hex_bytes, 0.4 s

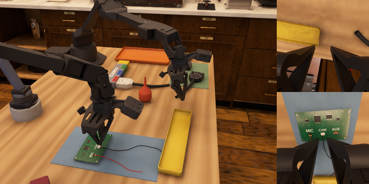R -108 465 533, -2 100 -1, 23 2 97, 18. L 145 440 726, 26 95 -15, 18 10 98, 34. Camera 504, -1 51 86, 100 1 0

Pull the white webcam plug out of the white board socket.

80A804825800800800BAF7F87FD80A8017F980B7C1
